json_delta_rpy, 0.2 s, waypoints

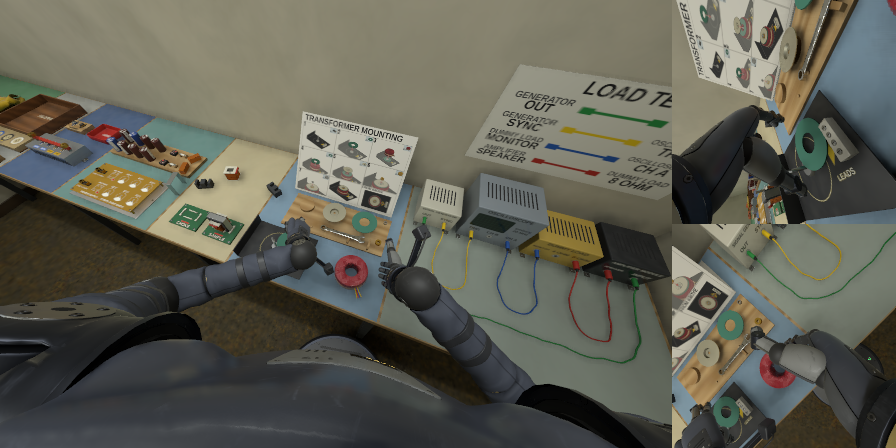R 368 -42 164, 38 71 -59, 23 -69 -69, 30, tips 86 61 87, 21 106 124, 4 106 125, -13 107 122, -29 103 103. L 453 225 69, 10 63 -77, -98 18 2, 96, tips 15 12 123, 23 -106 124, 7 -106 126, -10 -40 66, -22 -39 60. Base. Head 10 57. Camera 119 12 733, 53 9 -84, 17 -99 0

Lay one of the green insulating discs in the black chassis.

{"right": {"position": {"x": 0.1, "y": -0.1, "z": 0.1}, "thumb": {"thumb_x": -0.1, "thumb_y": 0.0, "thumb_z": 0.1}, "index": {"index_x": 0.0, "index_y": -0.1, "index_z": 0.0}, "ring": {"ring_x": 0.0, "ring_y": -0.1, "ring_z": 0.0}, "little": {"little_x": 0.9, "little_y": 1.4, "little_z": -0.5}}, "left": {"position": {"x": 3.8, "y": 2.7, "z": -3.8}, "rotation": {"roll": -9.0, "pitch": 2.0, "yaw": -0.2}, "thumb": {"thumb_x": 0.1, "thumb_y": -0.9, "thumb_z": 0.4}, "index": {"index_x": 0.1, "index_y": -0.3, "index_z": 0.1}, "middle": {"middle_x": 0.1, "middle_y": -0.2, "middle_z": 0.0}, "ring": {"ring_x": 0.0, "ring_y": 0.0, "ring_z": 0.4}, "little": {"little_x": 0.2, "little_y": 0.0, "little_z": 0.1}}, "head": {"pan": 0.0, "tilt": -0.1}}
